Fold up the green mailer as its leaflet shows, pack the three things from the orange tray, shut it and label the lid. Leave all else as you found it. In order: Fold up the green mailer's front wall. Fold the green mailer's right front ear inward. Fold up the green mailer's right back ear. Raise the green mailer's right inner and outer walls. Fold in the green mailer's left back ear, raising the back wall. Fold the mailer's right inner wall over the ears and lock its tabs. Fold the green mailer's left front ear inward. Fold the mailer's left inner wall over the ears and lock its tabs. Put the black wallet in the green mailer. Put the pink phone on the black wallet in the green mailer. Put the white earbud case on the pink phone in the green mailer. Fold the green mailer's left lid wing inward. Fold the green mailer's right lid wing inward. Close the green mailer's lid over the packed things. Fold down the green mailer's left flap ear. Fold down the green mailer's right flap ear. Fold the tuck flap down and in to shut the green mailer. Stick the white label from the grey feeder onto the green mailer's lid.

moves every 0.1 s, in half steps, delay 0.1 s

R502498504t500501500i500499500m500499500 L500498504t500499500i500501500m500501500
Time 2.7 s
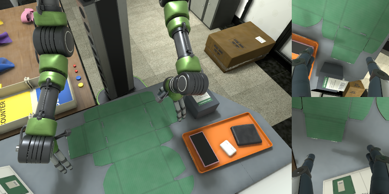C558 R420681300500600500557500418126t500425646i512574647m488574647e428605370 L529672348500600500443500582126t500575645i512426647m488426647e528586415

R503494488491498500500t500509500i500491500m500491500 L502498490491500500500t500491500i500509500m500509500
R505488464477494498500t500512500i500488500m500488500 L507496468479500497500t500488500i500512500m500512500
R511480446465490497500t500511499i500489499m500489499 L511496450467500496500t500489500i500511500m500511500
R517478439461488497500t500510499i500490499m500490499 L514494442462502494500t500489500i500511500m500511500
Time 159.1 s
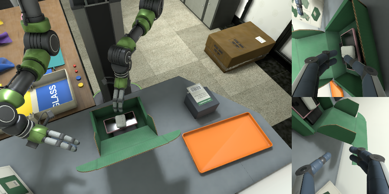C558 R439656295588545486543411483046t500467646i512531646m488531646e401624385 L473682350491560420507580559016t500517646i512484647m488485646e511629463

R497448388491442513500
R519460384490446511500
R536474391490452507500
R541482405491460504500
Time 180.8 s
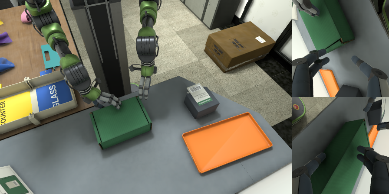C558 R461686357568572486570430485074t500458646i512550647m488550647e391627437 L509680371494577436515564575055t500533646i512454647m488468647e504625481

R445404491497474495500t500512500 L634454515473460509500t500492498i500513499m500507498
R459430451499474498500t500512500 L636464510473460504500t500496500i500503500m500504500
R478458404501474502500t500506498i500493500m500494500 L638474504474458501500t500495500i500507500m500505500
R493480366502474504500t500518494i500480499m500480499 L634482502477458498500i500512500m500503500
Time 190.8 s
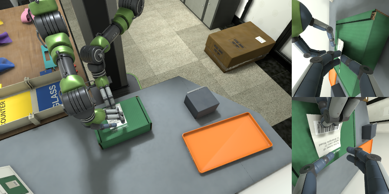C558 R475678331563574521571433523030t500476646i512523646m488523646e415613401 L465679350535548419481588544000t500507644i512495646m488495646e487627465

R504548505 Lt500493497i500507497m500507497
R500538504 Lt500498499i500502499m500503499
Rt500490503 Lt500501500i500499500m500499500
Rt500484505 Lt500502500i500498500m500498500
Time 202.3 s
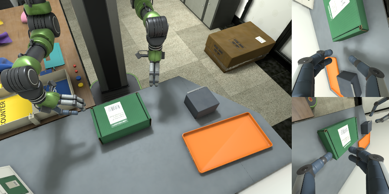C558 R436662338569572509571430509040t500471646i512528646m488528646e397624418 L512666375496572430504570572040t500529645i512472647m488472646e496629484

hold
hold
hold
hold
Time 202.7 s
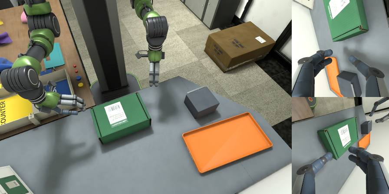C558 R436662337569572509571430509040t500471646i512528646m488528646e397624418 L512666374496572430504570572040t500529645i512472647m488472646e496629484

hold
hold
hold
hold
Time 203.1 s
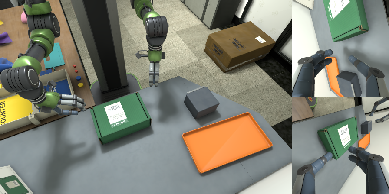C558 R436662338569572509571430509040t500471646i512528646m488528646e397624418 L512666374496572430504570572040t500529645i512472647m488472646e496629484

done
